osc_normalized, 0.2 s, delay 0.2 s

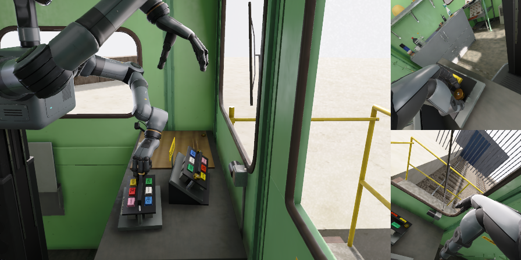R 563 -152 518, 0 0 -100, 100 0 0, 96, tips 17 -13 122, 29 106 123, 6 107 125, -18 107 121. L 391 47 82, -1 1 -100, 27 96 0, 17, tips 17 -23 124, 26 -69 125, 6 -43 74, -13 -40 66. Base. Camera 655 -1095 639, -5 95 -31, 100 6 1

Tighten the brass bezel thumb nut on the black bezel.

[0.000, 0.000, 0.000, 0.000, 0.000, 0.000, -1.00, 0.000, 0.000, 0.000, 0.000, 0.000, 0.000, 0.000, 0.000, 0.000, 0.000, 0.000, 0.000, 0.000, 0.000, 0.000, 0.000, 0.000, 0.000, 0.69, 0.000, -0.018, 0.000, 0.002, 0.020, 0.000, 0.000, 0.000, 0.000, 0.000, 0.000, 0.000, 0.000, 0.000, 0.000]
